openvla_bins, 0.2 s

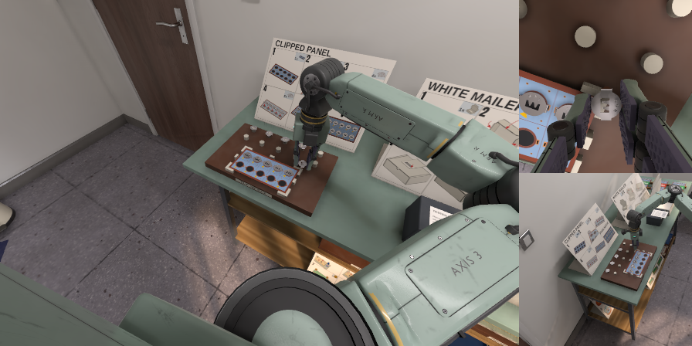R 131 -38 611, 1 64 77, 99 12 -11, 25. Base. Camera 517, 0 -64 -77

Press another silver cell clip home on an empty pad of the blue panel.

113 139 119 128 79 73 32 128 128 128
